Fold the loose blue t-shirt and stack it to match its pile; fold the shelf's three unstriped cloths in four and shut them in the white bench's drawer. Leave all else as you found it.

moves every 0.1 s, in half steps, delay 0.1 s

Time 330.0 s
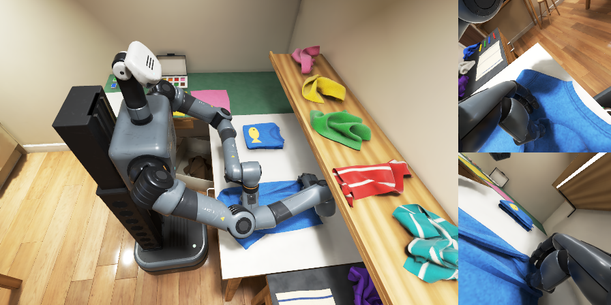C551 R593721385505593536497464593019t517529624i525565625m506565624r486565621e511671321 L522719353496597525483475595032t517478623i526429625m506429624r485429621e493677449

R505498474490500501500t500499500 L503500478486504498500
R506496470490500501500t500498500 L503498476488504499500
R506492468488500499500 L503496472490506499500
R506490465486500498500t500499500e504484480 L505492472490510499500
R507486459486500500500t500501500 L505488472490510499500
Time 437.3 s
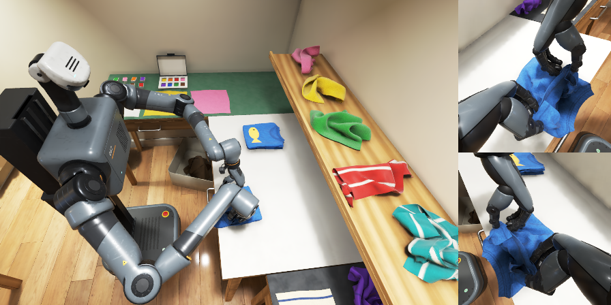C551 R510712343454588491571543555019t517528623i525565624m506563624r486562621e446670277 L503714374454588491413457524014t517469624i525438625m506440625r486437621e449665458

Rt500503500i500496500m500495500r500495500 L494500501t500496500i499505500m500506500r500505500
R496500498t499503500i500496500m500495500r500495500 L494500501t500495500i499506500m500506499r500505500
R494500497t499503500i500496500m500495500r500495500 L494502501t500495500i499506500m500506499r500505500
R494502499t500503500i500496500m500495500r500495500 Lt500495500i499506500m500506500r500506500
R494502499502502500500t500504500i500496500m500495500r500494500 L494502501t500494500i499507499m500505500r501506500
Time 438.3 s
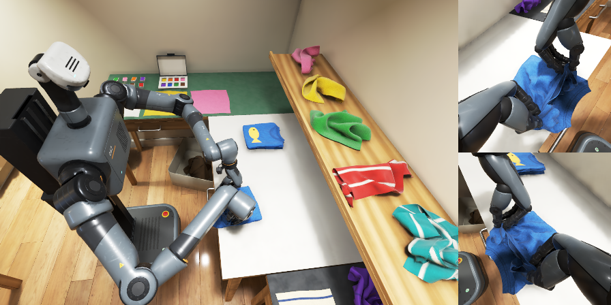C551 R508713343454588492572543555001t516534624i524554625m506550626r487548621e444670276 L501714374454588491413457524000t517463625i524449625m506449626r487452621e448666459

Rt501511497i499493498m500495498 Li498524488
Rt503526490i499485494m500491495
Rt506540480i498477489m500487492 Lt506460478
Rt506543477i498476488m500486491
Rt507543478
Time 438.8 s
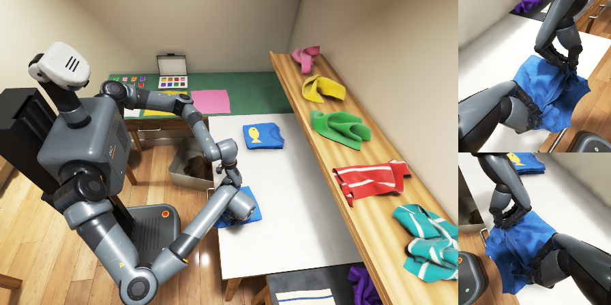C551 R508713343454588492572543555000t516535624i524550625m506550626r487548621e444670276 L501714375454588491413457524000t517461624i524449625m506450626r487453621e448666459

Ri498477488m500486492
hold
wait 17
R500494500500500496500 L500492500500500496500
R498486502501500490500 L500484500501500490500
R498482500501500488500 L498480500501500488500
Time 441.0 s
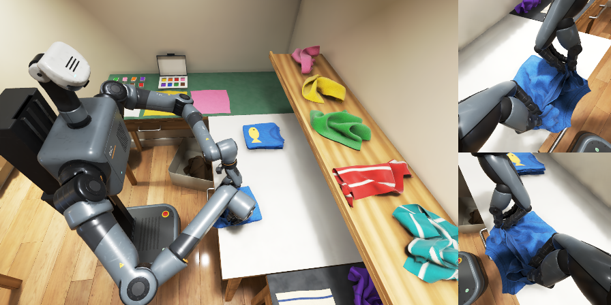C551 R508712343456589492572541555000t516535624i524551625m506550626r487548621e443670275 L501713375456589491412459524000t517461624i524449625m506450626r487453621e448666460

R498480500504498486500 L498478500504502486500
R500480500504498484500 L500476500504502486500
R502478500502498484500 L502476500502500484500
R502476500502500484500 L504474500502500482500
R502472502504500482500 L504470500502502482500
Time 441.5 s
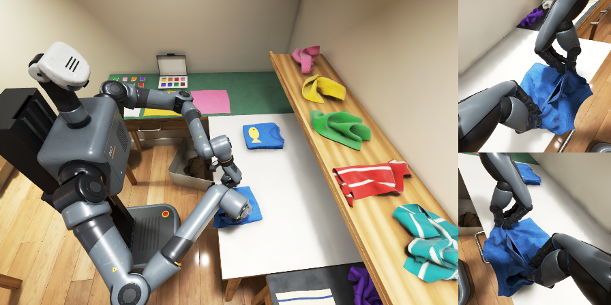C551 R508706343469595494577529557000t516536624i524551625m506550626r487548621e439669271 L502707375469595494407471524000t517461624i524449625m506450626r487453621e447664463

R502472502504498482500 L504468500504502482500e503482508
R504470500502498484500 L506468501504502484500e505478509
R510468501502500486500e495486489 L510468501502500486500e503484504
R516466502503500488500 L516466502501500488500
R520464502503500488500 L522464505503500488500
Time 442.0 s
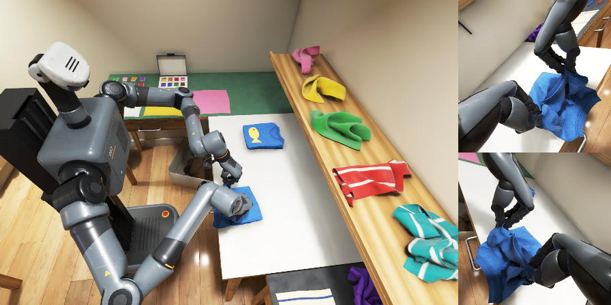C551 R511698343484599496580515559000t516536624i524551625m506551626r487548621e437666268 L504698375484599497404485524000t517461624i524449625m506450626r487453621e448659464

R524464503501500488500 L526464505503500488500
R530464504501500488500 L530464504501500488500
R532466506503500488500 L532466506501500488500
R533468506504500486500 L532468506502500486500
R532472506502500486500 L532470504502500486500
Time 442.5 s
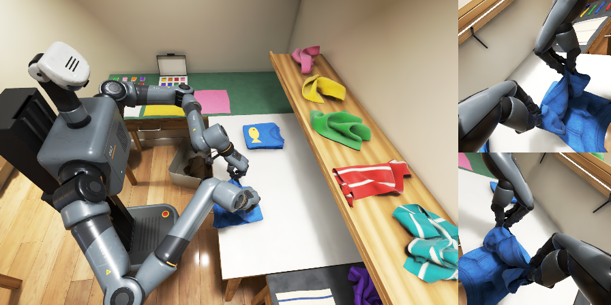C551 R519689345495600499581505559000t516536624i524551625m506551626r487548621e440664270 L513688377495600499403495524000t517461624i524449625m506450626r487453621e450655464

R532474506501500490500 L532476504501500490500
R532480506501500494500 L533480506501500494500
R534482504501500494500 L535482506501500494500
R535484506501500494500 L533484506501500494500
R535484506 L533484506500500496500
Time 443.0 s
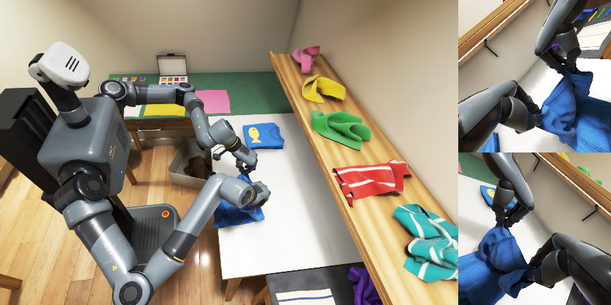C551 R528682346503600500581498559000t516536624i524551625m506551626r487548621e446664274 L522682378503600501403503524000t517461624i524448625m506450626r487453621e452652462

R533484506500500496500 L533486506500500496500
R532488506501500494500 L533488506500500496500
R532492506 L532490506500500496500
R532492506502500496500 L530490504500500496500e505488493
R530492506502500496500 L530492506500500496500e507486491
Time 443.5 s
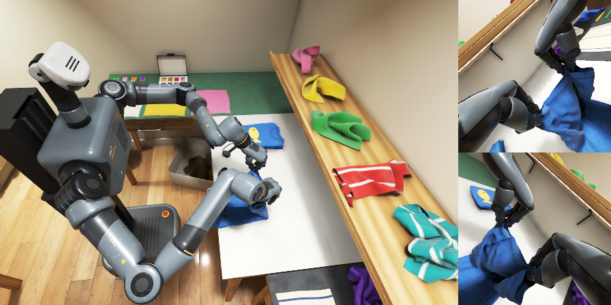C551 R538679348506600501581495559000t516536624i524551625m506551626r487548621e451663279 L532679380506600501403506524000t517461624i524448625m506450626r487453621e453649459

R526494503500500496500 L526494505500500496500
R520496502 L522496505500500496500
R512498503500500498500 L512498501
hold
hold
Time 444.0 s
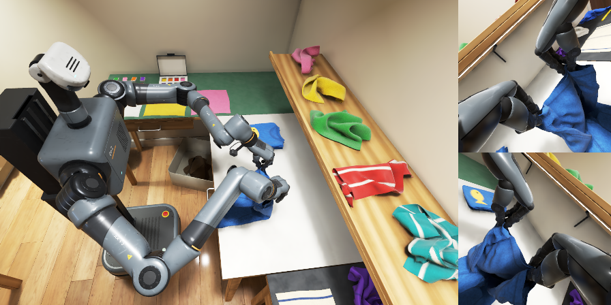C551 R543678349508600502580492559000t516536624i524551625m506551626r487548621e454662282 L537678381508600502403508524000t517461624i524448625m506450626r487453621e454648457

hold
hold
hold
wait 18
R502500500500502500500 L504496502500498500500
R504500500500504500500 L506494503
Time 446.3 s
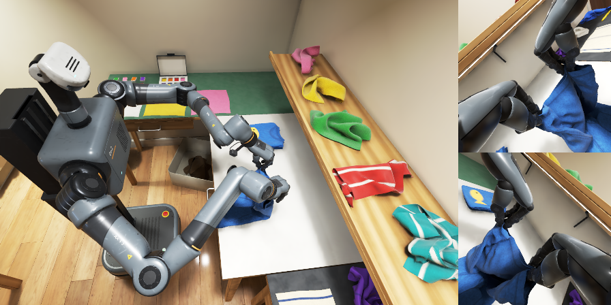C551 R544678349509600502581492559000t516536624i524551625m506551626r487548621e454662282 L537678381509600502403508523000t517461624i524448625m506450626r487453621e454648457

R506500503500504500500 L508492503500496500500
R507502505500504500500 L509490505500494500500
R509502505500506500500 L511490505498494500500
R509502505500506498500 L511490505498496500500
R508502503500506498500 L511490505500496500500
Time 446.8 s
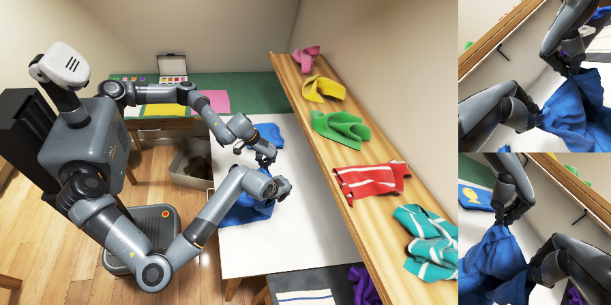C551 R546678350509600501583492555000t516536624i524551625m506551626r487548621e455663283 L540675382508600501402508519000t517461624i524448625m506450626r487453621e455647456

R508502503502506500500 L510490503500494498500
R508500503 L508490503
R506500503500504500500 L508494503500496500500
L504496502
hold
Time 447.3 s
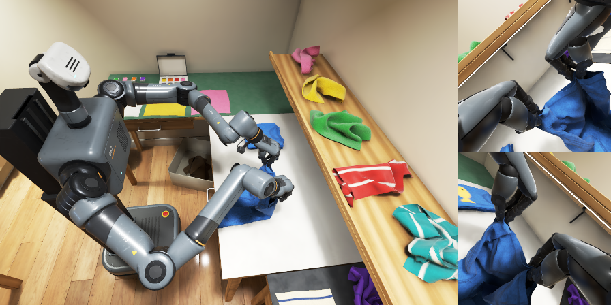C551 R548679351509600501586492551000t516536624i524551625m506551626r487548621e456663285 L542673383509600502402508515000t517461624i524448625m506450626r487453621e455646454

hold
hold
hold
hold
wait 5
R490500499500500498500 L490500499500500498500
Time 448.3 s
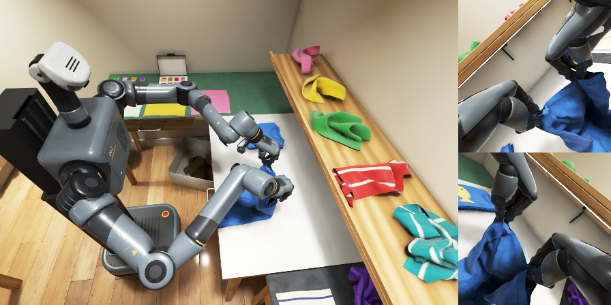C551 R548679351509600501586492551000t516536624i524551625m506551626r487548621e456663285 L542673383509600502402508515000t517461624i524448625m506450626r487453621e455646455

R482500498500500496500 L480500498500500496500
R476500495501498494500 L474502497501502494500
R474500495501498494500 L474502497501502494500
R472504497501500494500 L472504497503500494500
R470504496501500494500 L468506494503500494500
